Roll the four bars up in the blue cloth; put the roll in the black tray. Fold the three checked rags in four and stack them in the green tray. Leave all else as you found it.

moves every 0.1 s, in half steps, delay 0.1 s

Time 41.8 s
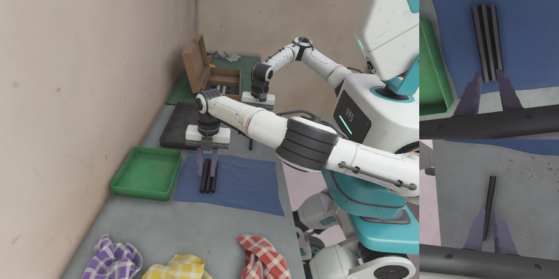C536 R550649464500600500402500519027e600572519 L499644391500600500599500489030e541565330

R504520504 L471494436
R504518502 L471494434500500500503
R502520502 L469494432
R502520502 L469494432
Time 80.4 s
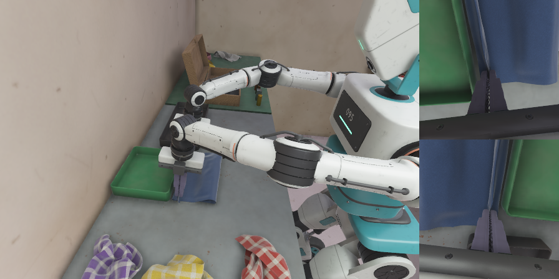C536 R481658431491600501401491511003e554581464 L477658381492600501599509489007e539576332

R500500500500500500509 L500500500500500500509
hold
R500494500 L500496500
R500482500 L500486500
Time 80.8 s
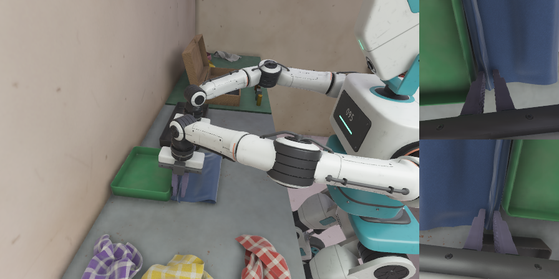C536 R481658431491600501401491511016e554581464 L477658381492600501599509489016e539576332

R500468500 L500472500
R500454500 L500458500
R500450500e502472496 L500450500
R500456500e501474494 L500454500
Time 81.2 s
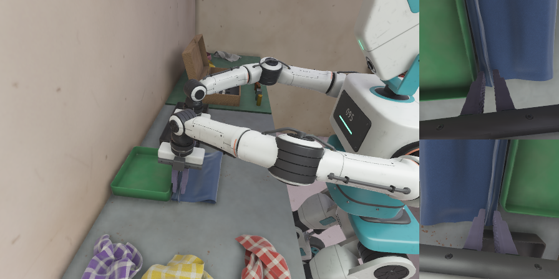C536 R481652431491600501401491511016e555579464 L477652381491600501599509489016e539574331

R502472498500500498509e503484494 L500464498
R505488494 L505476492
R509498489500500498517 L510482483500500500503e504478480
R516500480 L519486472498500498500
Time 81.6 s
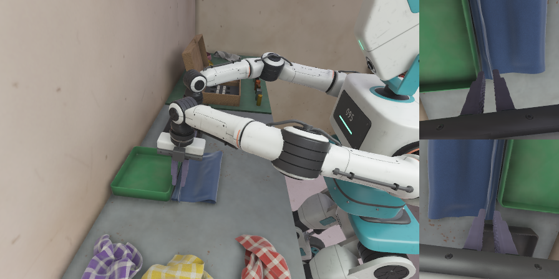C536 R482645431492600501401491511016e555575463 L478644380491600501599509489016e540570330

R523500472498500498523 L525486460498500498504
R530500467 L530488451500500496500
R534500462500500496509 L534488443500500496505
R535500456501500494500 L539490440499500494500
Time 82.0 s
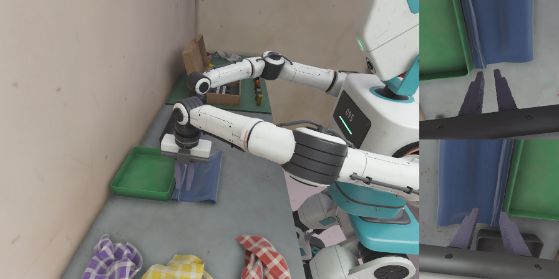C536 R487645425493600501401493511042e555573464 L483641372493600501599507489020e542564321

R537500454499500494508 L539490438
R537500454498500496500e501488492 L539492436499500494500
R537498456498500496509 L539492436501500494503
R535500458498500496500 L537494440501500494500
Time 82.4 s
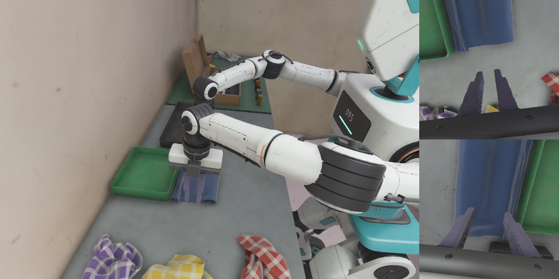C536 R494645416496600501401496511059e555572462 L491639359496600500599504489022e547561306

R532502463500500496509 L534496445498500496500
R528500467500500496500 L529494455498500496500
R523500472498500498508 L524496462498500496503
R516500482498500498500 L517498474e514492481
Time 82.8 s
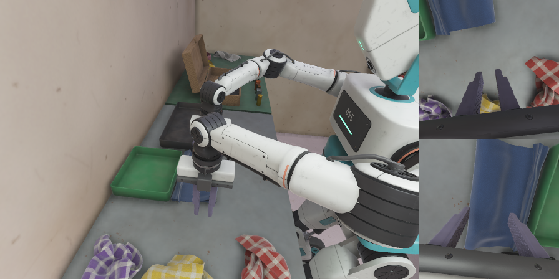C536 R502645407499600501401499511077e555571460 L499638347499600500599501489025e552560294

R509500491 L510498485
hold
hold
hold
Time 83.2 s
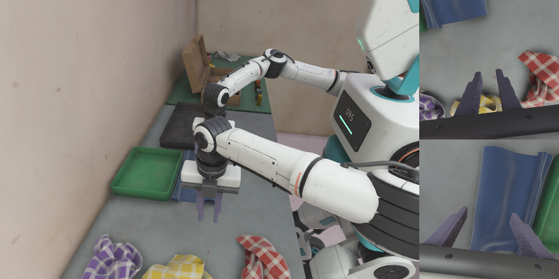C536 R504645404500600500401500511085e555571459 L501637343500600500599500489028e555559291

hold
R500506500
R500514500
R500524500
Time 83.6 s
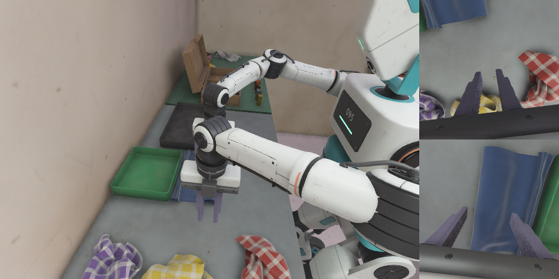C536 R504646404500600500401500511085e555571459 L501637343500600500599500489028e554559291

R500530500
R500534500e496510496
R500538500
R500536500
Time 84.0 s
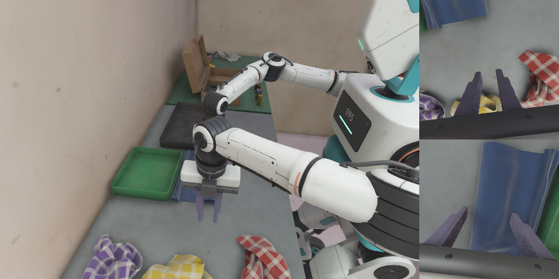C536 R504653404500600500401500511085e555574459 L501637343500600500599500489028e554559291

R500534500
R500524500
R500516500
hold
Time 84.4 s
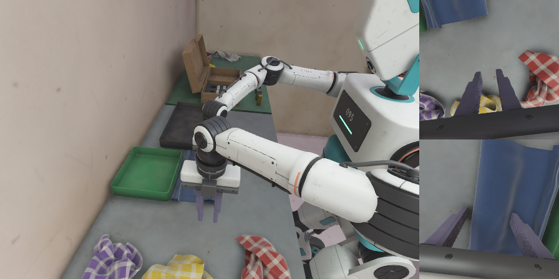C536 R504659405500600500401500511085e554577459 L501637343500600500599500489028e554559291

R500502500
R500500498500500500491
hold
hold
hold
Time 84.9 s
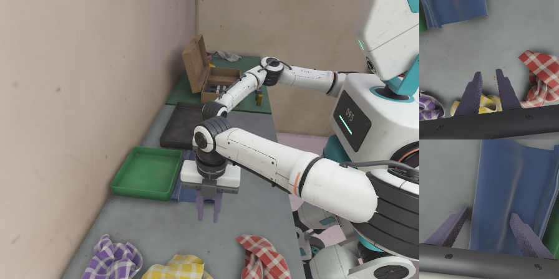C536 R504660404500600500401500511085e554578459 L501637343500600500599500489028e554559291

hold
hold
R500500500500500500492
hold
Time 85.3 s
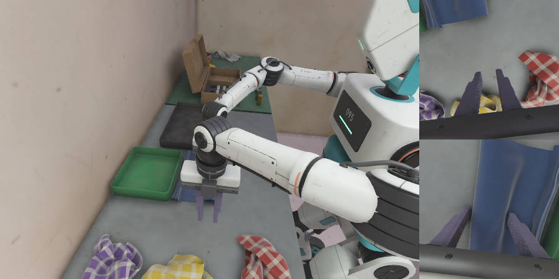C536 R504660404500600500401500511069e554578459 L501637343500600500599500489028e554559291

R500500500500500500490
R500500500500500500490
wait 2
R500502502500500500490
R500502502500500500490
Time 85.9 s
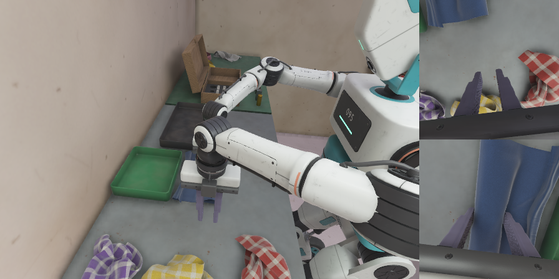C536 R504660404500600500401500511058e554578459 L501637343500600500599500489028e554559291

R500500500500500500490
hold
R498500500500500500490
R498500500500500500490
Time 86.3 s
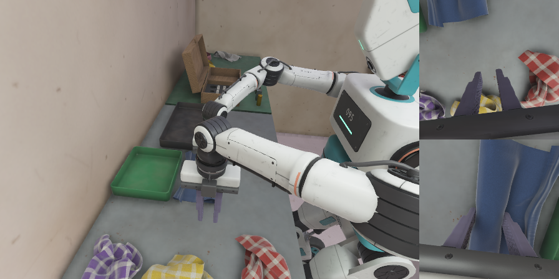C536 R504660404500600500401500511052e554578459 L501637343500600500599500489028e554559291

R500500500500500500490
hold
R498500500500500500490
R498502500500500500490
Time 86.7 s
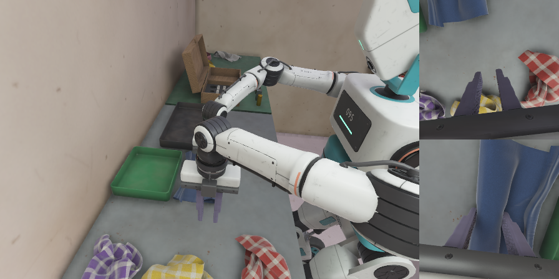C536 R504659404500600500401500511049e554578459 L501637343500600500599500489028e554559291

R500502500500500500490
R500502500500500502490
hold
R500502500500500500500
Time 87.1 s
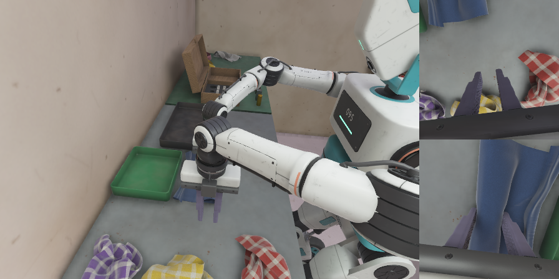C536 R504659404500600500401500511049e554578459 L501637343500600500599500489028e554559291

hold
hold
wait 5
R500500500
R500498500
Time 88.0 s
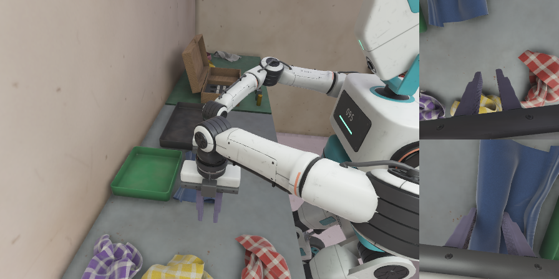C536 R504660404500600500401500511049e554578459 L501637343500600500599500489028e554559291

R500494500
R500490500
R498486500
R498482500
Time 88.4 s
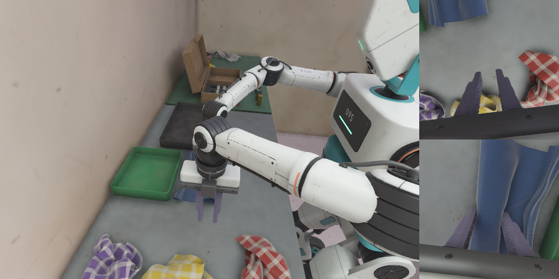C536 R504659404500600500401500511048e554577459 L501637343500600500599500489028e554559291

R500482500
R500486500500500500490
R504482500500500500490
R510476499500500500490
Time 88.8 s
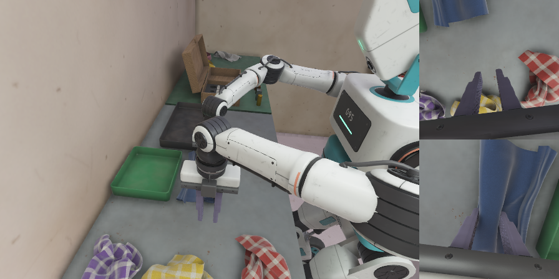C536 R504655404500600500401500511039e554576459 L501637343500600500599500489028e554559291

R516470498500500500490e505474507
R522462498500500500490
R528458497500500500490
R533456496500500500490 L500500500
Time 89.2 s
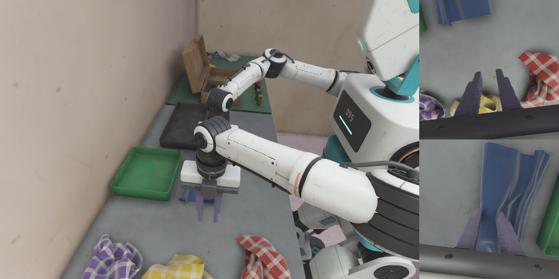C536 R508648404499600500401500511026e555571461 L501637343500600500599500489028e554559291

R533456496500500500481
R520474498
R506492501500500498500
hold
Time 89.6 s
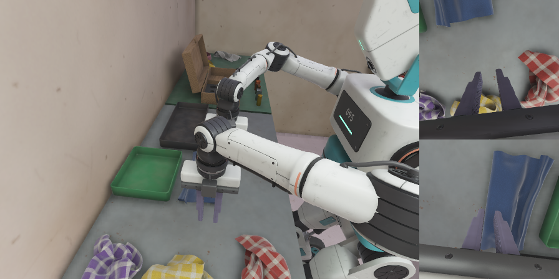C536 R513641403499600500401499511019e557566464 L501637343500600500599500489028e554559291

hold
R498502504500500500509 L495500506
R491504511500500500513 L491500511
R482508520 L486502521
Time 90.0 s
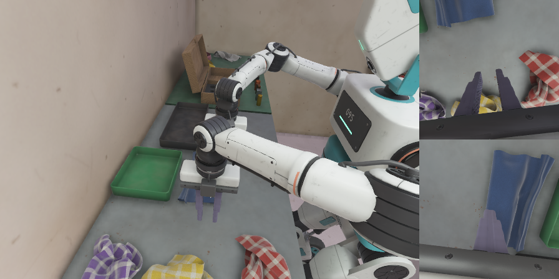C536 R513641404500600500401500511000e557566464 L500637344500600500599500489028e554559291

R477510528500500500518 L481504528
R472512533 L476504534
R468514539500500500504 L474502535
R465518542 L474504535
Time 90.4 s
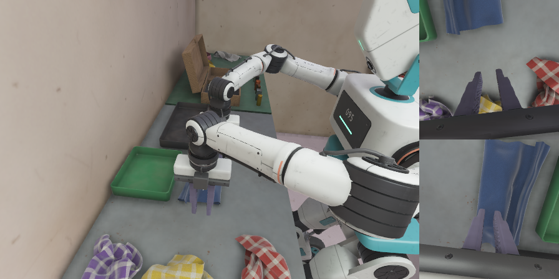C536 R508643409500600500401500511018e557568466 L497638349500600500599500489028e550560298

R461518546500500500504 L476504534500500500503
R459518546 L480506534
R461518546502500502505 L482510536
R463516544e498510500 L482514538
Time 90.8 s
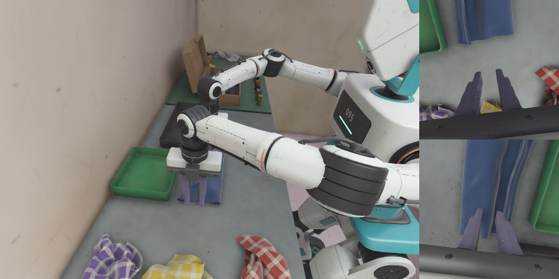C536 R499647420501600500401501511031e556573468 L491639357500600500599500489031e546562306

R465516540500500500504e498508496 L481516540
R470514533 L481518542
R475512529500500500505 L483522544500500502504
R481508522 L485522545
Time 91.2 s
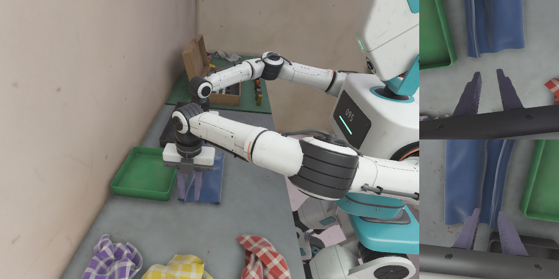C536 R492650428501600500401501511040e556575467 L487643366500600500599500489035e543565316

R489504513 L485522543
R495502506 L486522539
R498500502 L486522535502500500503
L489518531
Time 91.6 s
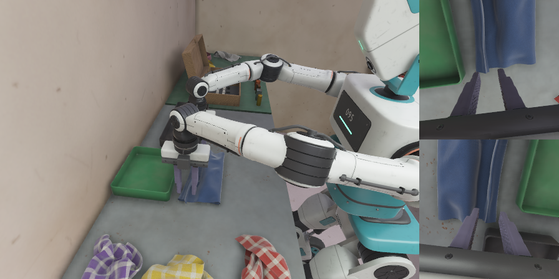C536 R490651431500600500401501511040e555577466 L484648375500600500599500489038e540569326

L491516525
L494512517
L495506511
L497502506
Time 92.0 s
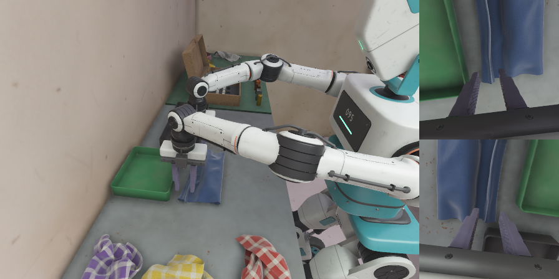C536 R490651431500600500401500511040e555577466 L482651380500600500599500489038e540573332

L500502502500500500503
hold
hold
hold
L500500500500500500503
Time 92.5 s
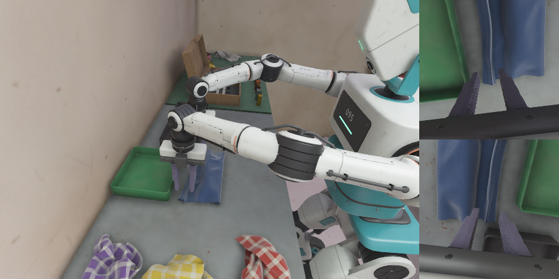C536 R490651431500600500401500511040e555577466 L482651381500600500599500489038e540574333

hold
hold
R500504500 L500504500
R500510500 L500508500
R498516500 L500516500
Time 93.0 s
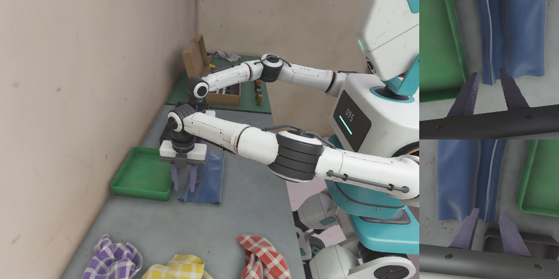C536 R490652431500600500401500511040e555577466 L482652381500600500599500489041e540574333

R498520500 L500520500
R498524500 L498524500
R498524500 L498524500
R498522500 L500522500
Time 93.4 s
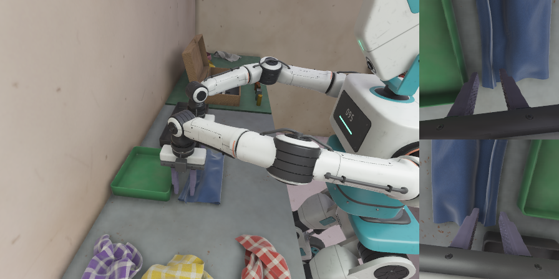C536 R489656431500600500401500511040e555580466 L482656381500600500599500489041e539576333

R498518500 L500516500
R500512500 L500512500
R500508500 L500508500
hold
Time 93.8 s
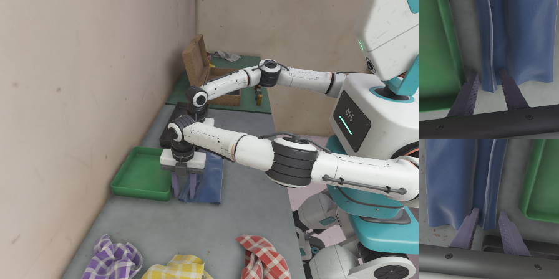C536 R489660431500600500401500511040e555582465 L482660381500600500599500489041e539578334

hold
hold
R500502500500500500495 L500502500500500500495
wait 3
L500502500500500500497
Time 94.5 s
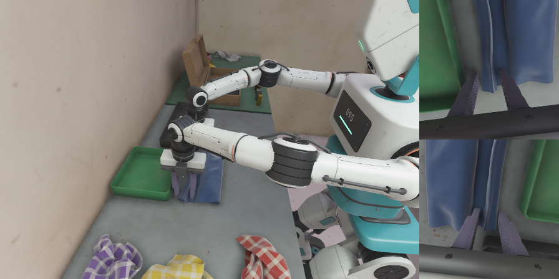C536 R489660431501600500401501511035e555582465 L482660381500600500599500489036e539578334

R500502500500500502494 L500502500500500500492
hold
R500502500 L500502500500500502503
hold
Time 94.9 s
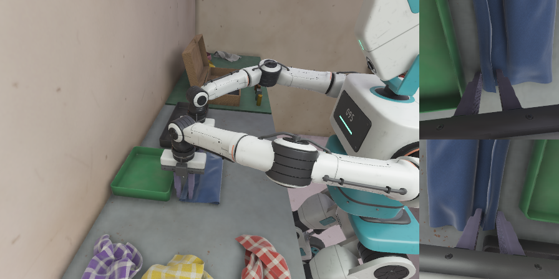C536 R489660431500600500401500511029e555582466 L482660381500600500599500489028e539578334

R500502500500500500496 L500502500500500500497
hold
R502502500500500500495 L502502500500500500490
R504502500 L504502500
